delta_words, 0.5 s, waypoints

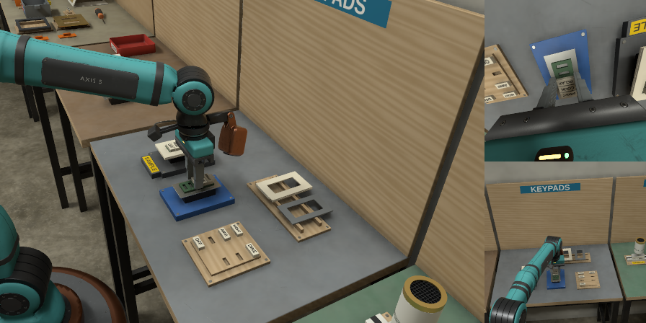R -87 607 834, 0 100 0, -48 0 88, 33. Camera 670, 2 55 83, 100 -4 0

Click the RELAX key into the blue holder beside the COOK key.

R right 0 tipaway 0 open 12
